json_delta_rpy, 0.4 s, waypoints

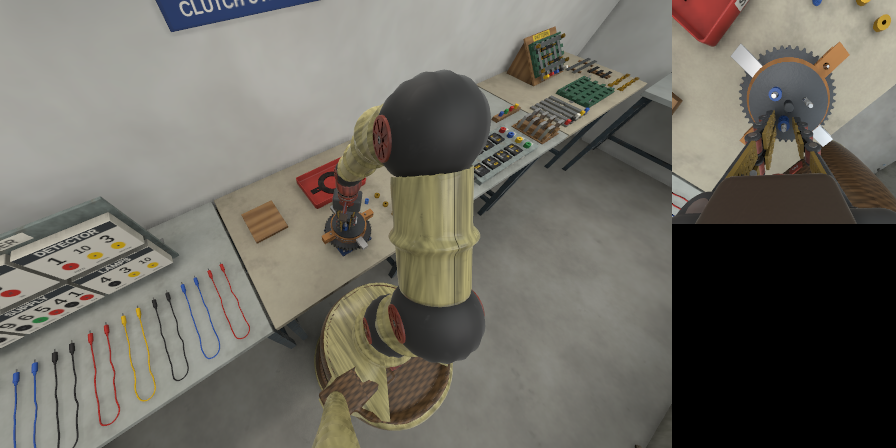R 402 -139 128, 0 0 -100, -67 -74 0, 28. Camera 33 152 880, 44 -30 -85, -55 -83 0

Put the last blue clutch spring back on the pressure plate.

{"arm": {"position": {"x": 2.7, "y": -5.3, "z": 37.5}, "rotation": {"roll": 0.0, "pitch": 0.0, "yaw": -1.0}}}
